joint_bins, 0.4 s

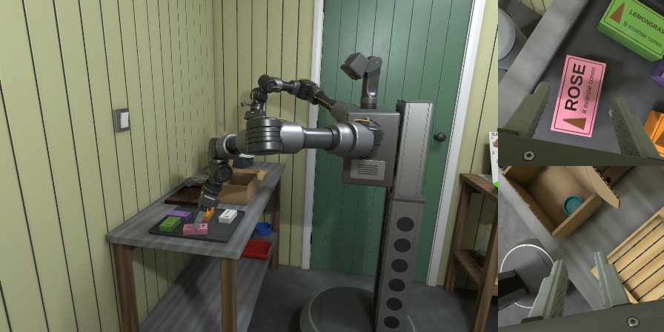R joints 120 35 -106 83 -69 37 -96, 598 -218 277, 7 44 -90, 90 -42 -14, 30. L joints 100 46 -115 94 -63 -17 -21, 623 405 47, 39 16 -91, 38 -93 0, 65. Torso joints 659. Base. Camera 148 1344 522, 28 -93 -25, -96 -29 0

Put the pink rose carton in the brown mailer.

128 128 128 128 128 128 128 71 119 126 127 120 137 125 122 150 128 128 128 128
